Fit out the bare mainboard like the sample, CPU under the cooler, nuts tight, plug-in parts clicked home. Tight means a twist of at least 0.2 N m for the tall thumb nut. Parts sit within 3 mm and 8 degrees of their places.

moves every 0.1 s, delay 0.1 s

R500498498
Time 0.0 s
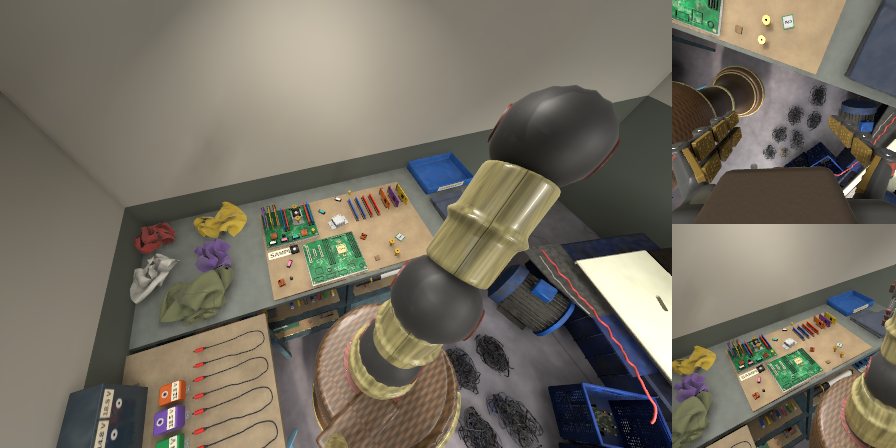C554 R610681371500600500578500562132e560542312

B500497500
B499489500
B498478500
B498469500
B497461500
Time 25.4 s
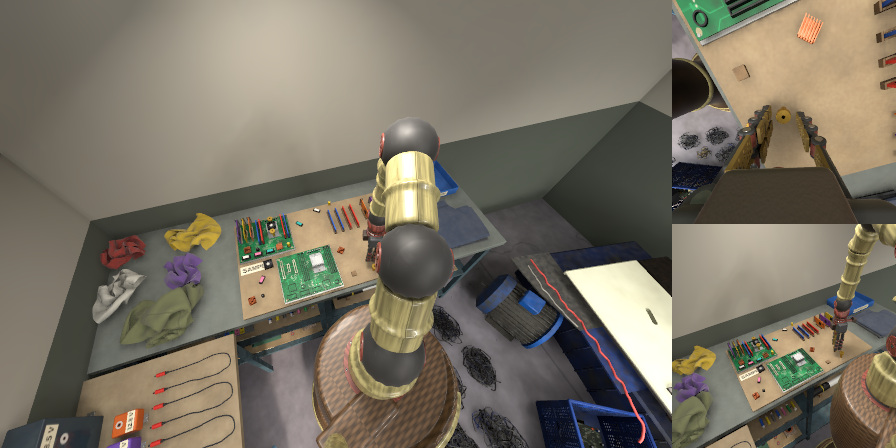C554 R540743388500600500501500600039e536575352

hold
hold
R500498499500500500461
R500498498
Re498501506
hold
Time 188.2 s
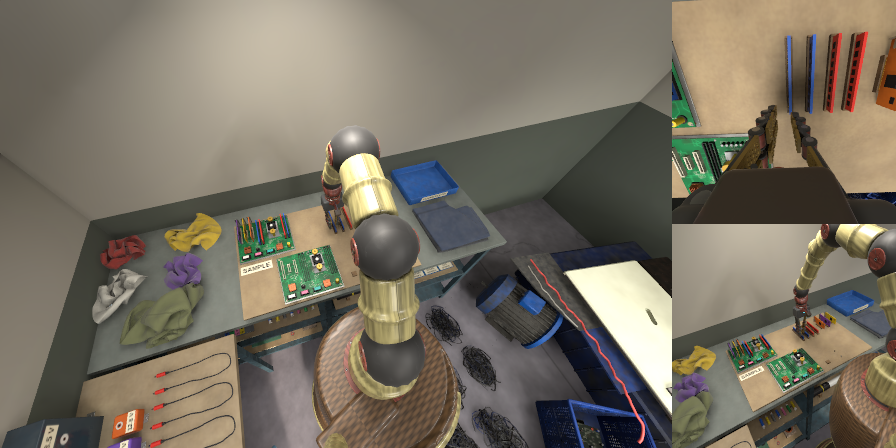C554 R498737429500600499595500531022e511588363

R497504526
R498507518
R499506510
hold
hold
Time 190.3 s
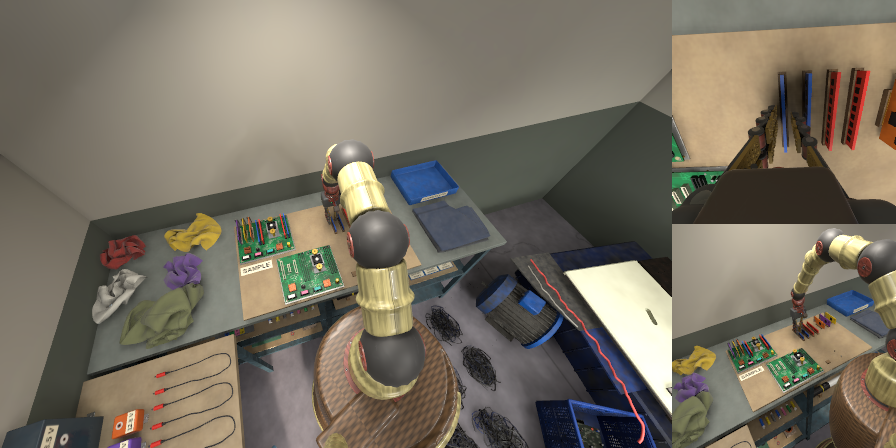C554 R497747439500600500595500530022e511600369

hold
R500497499500500500478
hold
hold
hold
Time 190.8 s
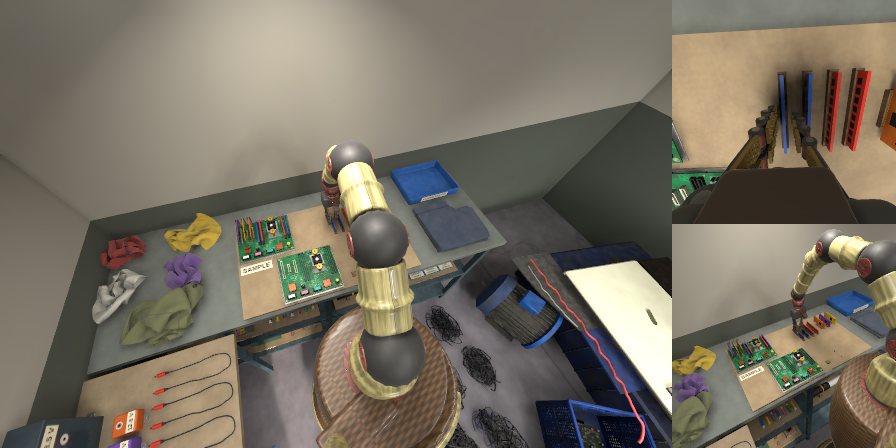C554 R497748440500600500595500530022e511601369

hold
hold
hold
hold
hold
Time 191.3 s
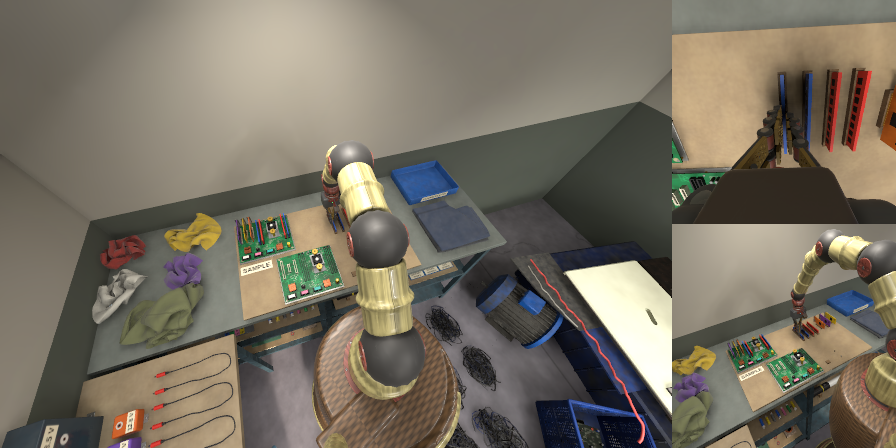C554 R497748440500600500595500530005e511601369

hold
hold
hold
hold
hold
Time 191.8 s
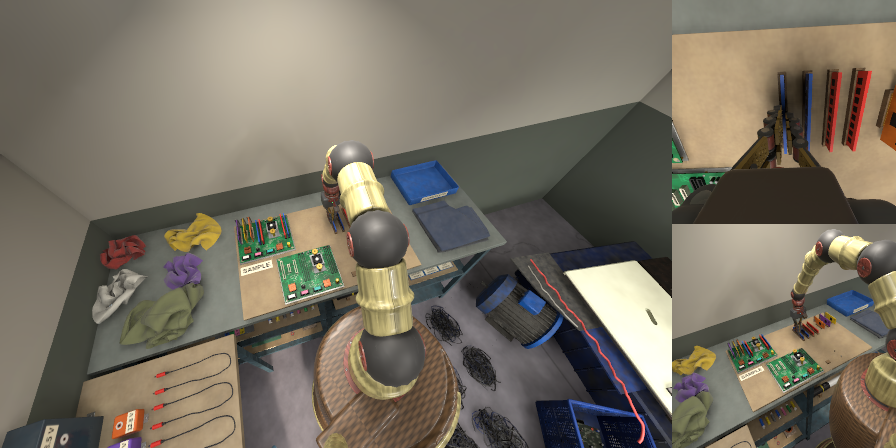C554 R497748440500600500595500530004e511601369

R500492498
R500485498
R499476497
R497470492
R491464483
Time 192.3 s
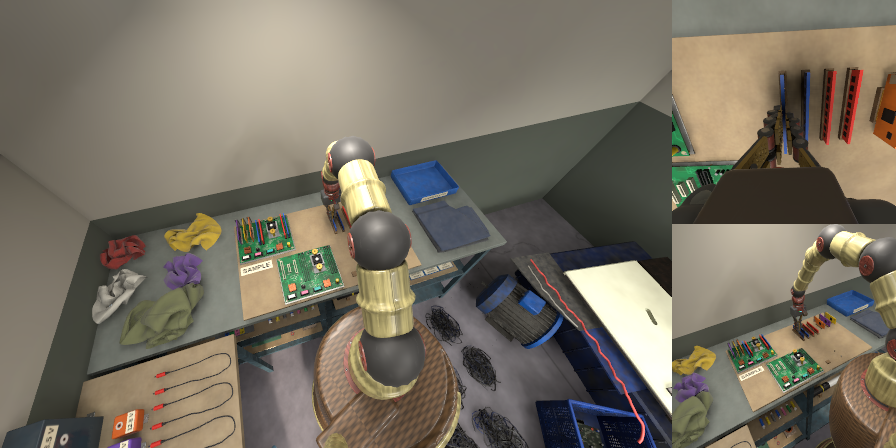C554 R497740439500600500595500530004e511594366

R485464471
R480471460
R477481454
R475491450
R475495450
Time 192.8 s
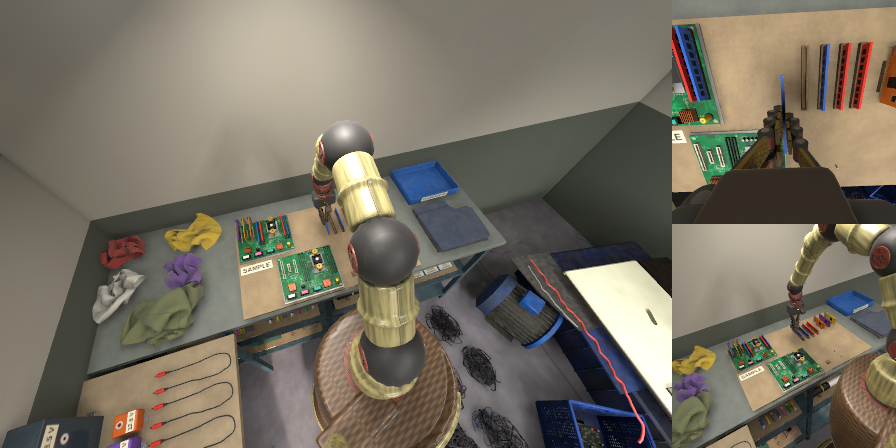C554 R488728422500600501595500530004e507580357

R475497450
R475497450
R475497449
R475498450
R478501456
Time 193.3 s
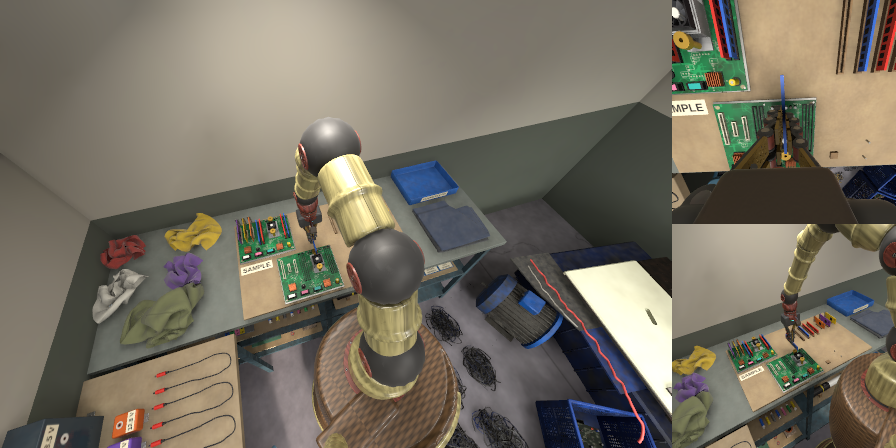C554 R475727397500600501595500530004e500571344

R482504463
R486509469
R488513474
R490519480
R493522485
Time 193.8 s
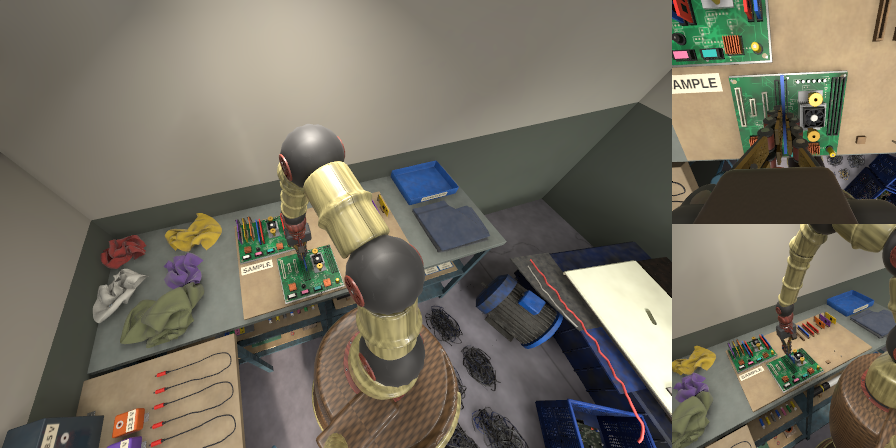C554 R466732380500600500595500530004e492569337

R497522490
R499516496
R501508498
hold
hold
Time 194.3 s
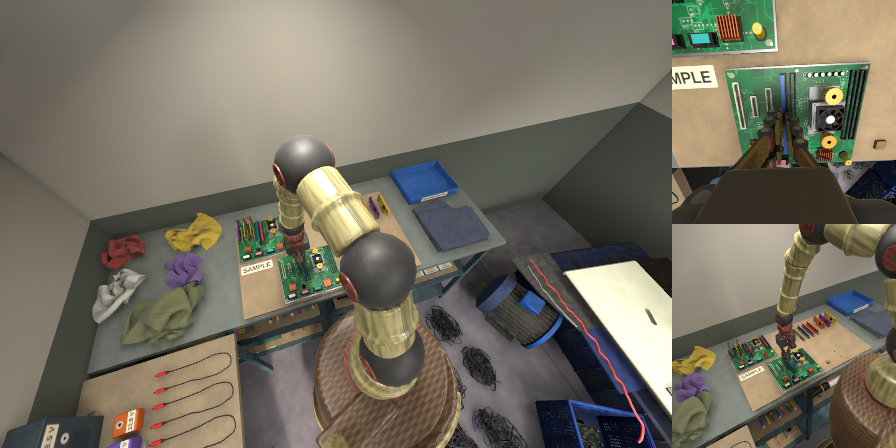C554 R465741377500600500595500530004e488576339

hold
hold
hold
R501499500
R502499501
hold
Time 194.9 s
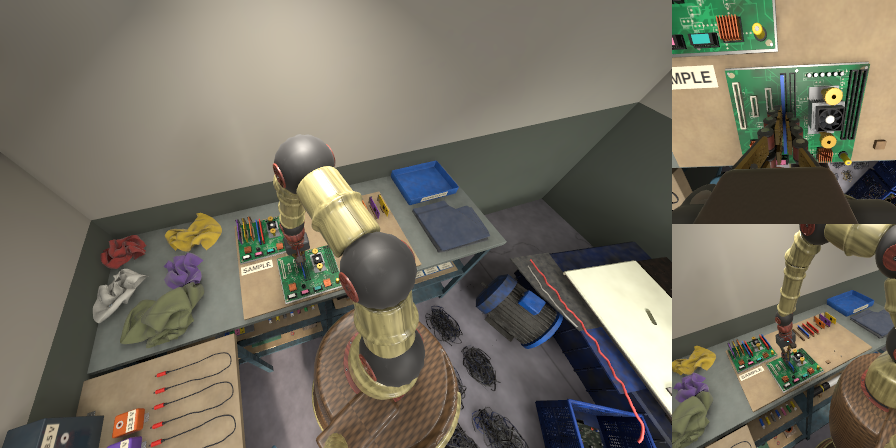C554 R465741377500600500595500530004e488576340

hold
hold
R501501498
R501504498
R501505498
R501504499
